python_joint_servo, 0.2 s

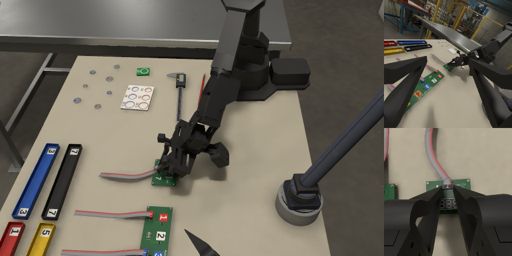R joints 69 21 107 -42 49 -79, 315 -104 29, 53 -3 -84, -9 -100 -2, 16. L joints 35 -23 154 132 45 56, 276 192 204, 40 -91 -12, -83 -41 38, 66. Camera 242 434 731, 0 -69 -72, -100 1 -1
right.servo_j([1.198, 0.371, 1.865, -0.736, 0.862, -1.373])
right.gripper.move(0.016)
left.servo_j([0.605, -0.397, 2.694, 2.312, 0.780, 0.978])
left.gripper.move(0.066)

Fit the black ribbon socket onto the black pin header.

right.servo_j([1.198, 0.375, 1.865, -0.738, 0.862, -1.373])
right.gripper.move(0.006)
